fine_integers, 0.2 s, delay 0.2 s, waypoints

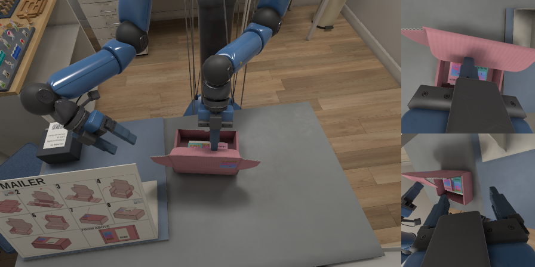R 528 -387 209, 19 57 -80, -5 -81 -58, 84. L 559 -114 189, 50 -9 -86, -18 -98 0, 0. Base. Camera 845 -177 761, -50 4 -86, 12 99 -2
52835,-38717,20943,-25108,1433,-2186,8429,55858,-11386,18949,29769,-2643,8119,0,0,0,0

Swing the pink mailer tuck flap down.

52892,-38704,20892,-25106,1436,-2174,8429,55115,-11227,22046,29784,-2782,8065,22,6,-7,4
